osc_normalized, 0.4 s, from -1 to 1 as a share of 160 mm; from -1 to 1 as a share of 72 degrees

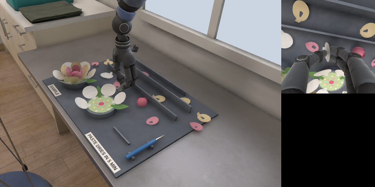R 558 -403 60, 0 -2 -100, -24 -97 2, 5, tips 0 -14 176, 15 13 178, -15 13 178. Base. Camera -132 -900 634, 69 41 -60, 53 -85 3

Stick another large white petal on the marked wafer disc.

[-0.004, -0.002, 0.032, 0.000, 0.000, 0.000, 1.00, 0.000, 0.012, -0.006, 0.000, -0.004, -0.006, 0.000, -0.004, -0.006, 0.000, 0.000, 0.000]
